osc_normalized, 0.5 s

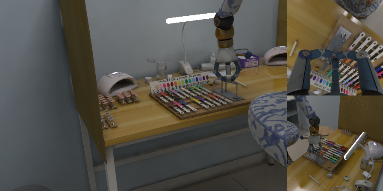R 472 58 75, 2 -10 -99, -11 99 -10, 11, tips 0 -17 134, 8 7 132, -11 7 132. Base. Camera -647 690 477, 92 -22 -33, -26 -96 -8

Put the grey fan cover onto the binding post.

[0.001, 0.000, -0.046, 0.000, 0.000, 0.000, 0.90, 0.000, 0.000, 0.000, 0.000, 0.000, 0.000, 0.000, 0.000, 0.000, 0.000, 0.000, 0.000]
